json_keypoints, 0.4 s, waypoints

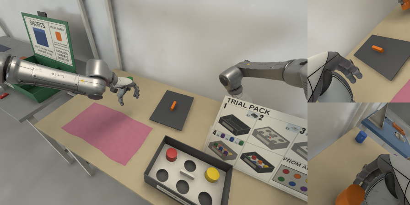R 651 -475 84, 0 0 -100, -49 -87 0, 40, tips 14 21 134, 26 77 135, 6 77 135, -11 45 62. L 672 107 176, 0 0 -100, -71 71 0, 68, tips 12 -9 134, 26 -93 136, 6 -93 136, -11 -43 72. Base. Head -1 44. Camera 140 -4 666, 72 -2 -70, -2 -100 0
{"right": {"points": [651.2, -474.8, 204.2, 665.7, -449.2, 84.0, 636.2, -501.2, 84.3], "thumb": [13.8, 21.4, 134.0], "index": [26.1, 77.4, 135.4], "middle": [6.3, 77.2, 135.5], "ring": [-10.7, 44.6, 61.9]}, "left": {"points": [671.5, 107.5, 296.4, 640.7, 138.3, 176.2, 702.8, 76.0, 176.5], "thumb": [11.7, -8.8, 133.9], "index": [26.2, -93.0, 135.8], "middle": [6.4, -92.9, 135.8], "ring": [-10.6, -43.0, 71.5]}, "base": [0.0, 0.0, 0.000], "head": [-0.024, 0.764]}

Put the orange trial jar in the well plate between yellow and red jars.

{"right": {"points": [670.6, -422.5, 233.6, 680.9, -402.9, 113.6, 659.6, -442.4, 113.7], "thumb": [15.8, 46.4, 128.0], "index": [24.3, 64.3, 132.3], "middle": [6.3, 65.2, 131.5], "ring": [-10.7, 47.0, 60.1]}, "left": {"points": [671.7, 108.6, 296.1, 641.0, 139.4, 175.9, 703.0, 77.0, 176.2], "thumb": [11.3, -9.0, 133.8], "index": [26.1, -93.2, 135.8], "middle": [6.4, -93.1, 135.8], "ring": [-10.6, -43.0, 71.6]}}
